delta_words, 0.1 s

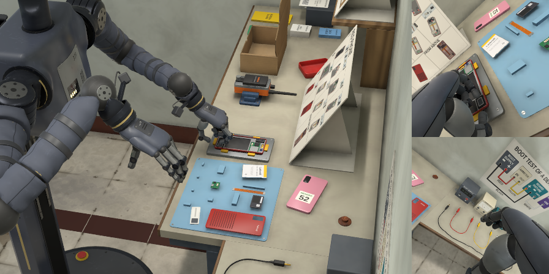R -144 973 1155, 0 100 0, 97 0 -24, 96, tips 15 -12 123, 21 106 124, 4 106 125, -13 107 122, -28 104 102. L -22 1315 1669, 0 100 0, -97 0 25, 15, tips 17 -26 107, 17 -69 109, 6 -44 74, -10 -40 66, -21 -39 59. Base. Camera 1339, -2 61 79, 100 4 0

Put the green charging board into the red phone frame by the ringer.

R near 1 L right 1 up 12 near 34 tipaway 0 open 1t500500500i500500499m500500500r500500500l500500500 B500500500
